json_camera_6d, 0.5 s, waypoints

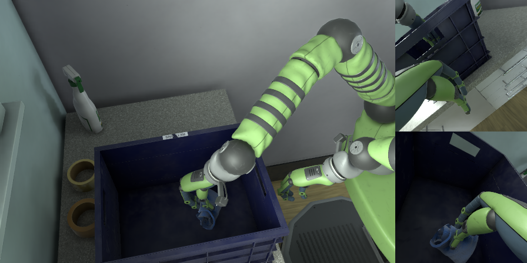R 11 198 940, 14 63 76, -96 -11 26, 13, tips 16 15 147, 23 43 145, 6 42 143. L 285 181 982, 2 62 79, 100 -3 -1, 21, tips 15 -23 147, 23 -59 144, 6 -59 143. Camera 1885, -3 -62 -79
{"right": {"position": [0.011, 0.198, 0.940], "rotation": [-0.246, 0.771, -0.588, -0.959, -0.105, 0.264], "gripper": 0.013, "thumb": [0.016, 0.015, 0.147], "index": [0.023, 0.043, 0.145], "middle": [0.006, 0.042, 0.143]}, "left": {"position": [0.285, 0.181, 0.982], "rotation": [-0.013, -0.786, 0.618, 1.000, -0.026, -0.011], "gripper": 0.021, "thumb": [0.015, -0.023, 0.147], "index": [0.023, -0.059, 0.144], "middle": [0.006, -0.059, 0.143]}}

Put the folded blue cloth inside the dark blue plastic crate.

{"right": {"position": [-0.021, 0.238, 1.001], "rotation": [-0.246, 0.770, -0.589, -0.933, -0.025, 0.358], "gripper": 0.000, "thumb": [0.016, 0.026, 0.148], "index": [0.020, 0.033, 0.140], "middle": [0.006, 0.039, 0.141]}, "left": {"position": [0.285, 0.181, 0.982], "rotation": [-0.013, -0.786, 0.618, 1.000, -0.026, -0.012], "gripper": 0.021, "thumb": [0.015, -0.023, 0.147], "index": [0.023, -0.059, 0.144], "middle": [0.006, -0.059, 0.143]}}
